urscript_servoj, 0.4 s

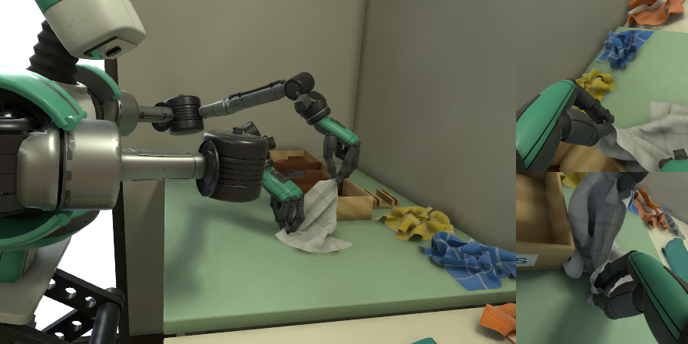R joints 98 -16 -92 66 51 -106 117, 525 151 15, 1 -1 -100, 77 -64 1, 0, tips 16 42 122, 24 58 125, 6 57 124, -10 43 56, -22 42 51. L joints 93 44 -64 92 69 -73 21, 644 150 131, 0 0 -100, -92 40 0, 0, tips 14 -38 125, 25 -47 125, 5 -49 125, -10 -43 56, -22 -41 51. Torso joints 139. Base. Camera 261 -688 377, 22 94 -26, 98 -21 4
servoj([1.7164, -0.2772, -1.6071, 1.1435, 0.8886, -1.8481, 2.0475]) # right
rq_move(255) # right
set_thumb([0.016, 0.042, 0.122]) # right
set_index([0.024, 0.058, 0.125]) # right
set_middle([0.006, 0.057, 0.124]) # right
set_ring([-0.010, 0.043, 0.056]) # right
set_little([-0.022, 0.042, 0.051]) # right
servoj([1.6270, 0.7735, -1.1083, 1.6136, 1.1966, -1.2790, 0.3697]) # left
rq_move(255) # left
set_thumb([0.014, -0.038, 0.125]) # left
set_index([0.025, -0.047, 0.125]) # left
set_middle([0.005, -0.049, 0.125]) # left
set_ring([-0.010, -0.043, 0.056]) # left
set_little([-0.022, -0.041, 0.051]) # left
set_torso([0.139])
set_base([0.000, 0.000, 0.0000])

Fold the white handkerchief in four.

servoj([1.7275, -0.2675, -1.5908, 1.1628, 0.8989, -1.8663, 2.0395]) # right
set_thumb([0.017, 0.052, 0.118]) # right
set_index([0.023, 0.050, 0.123]) # right
set_middle([0.006, 0.052, 0.122]) # right
set_ring([-0.010, 0.042, 0.057]) # right
set_little([-0.022, 0.042, 0.052]) # right
servoj([1.6364, 0.7705, -1.1033, 1.6111, 1.2017, -1.2906, 0.3689]) # left
set_thumb([0.017, -0.057, 0.118]) # left
set_index([0.021, -0.038, 0.121]) # left
set_middle([0.005, -0.042, 0.121]) # left
set_little([-0.021, -0.041, 0.052]) # left
set_base([0.000, 0.000, 0.0002])
